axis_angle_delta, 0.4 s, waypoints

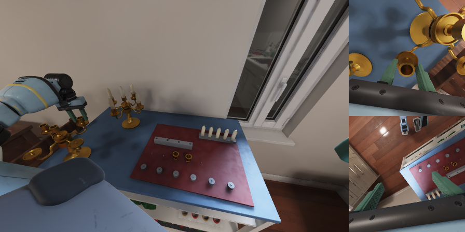R 335 -147 480, 0 0 -100, 0 100 0, 110. L 343 742 195, -3 -2 -100, -70 72 1, 42. Base. Head 30 36. Camera 165 44 587, 70 40 -59, 50 -87 0

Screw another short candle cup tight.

right position: 0.0 0.0 0.0; rotation: -0.51 0.85 0.15 0.2
left position: 0.0 0.0 0.1; rotation: 0.03 0.02 1.00 50.6
base: 0.0 0.0 0.0
